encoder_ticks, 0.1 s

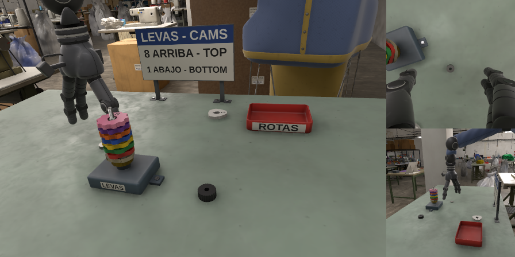R joints 115 31 -124 94 -68 19 -116, 832 -220 69, 0 0 -100, -6 -100 0, 152, tips 0 -90 177, 15 86 179, -15 85 179. Torso joints 624. Camera 1140 293 315, -70 -54 -46, -58 81 -8
3351,2405,636,3122,1276,2262,725,152,0,-90,177,15,86,179,-15,85,179,624

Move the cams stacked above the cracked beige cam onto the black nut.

3351,2405,636,3122,1276,2263,725,152,0,-92,177,15,91,178,-15,90,178,624
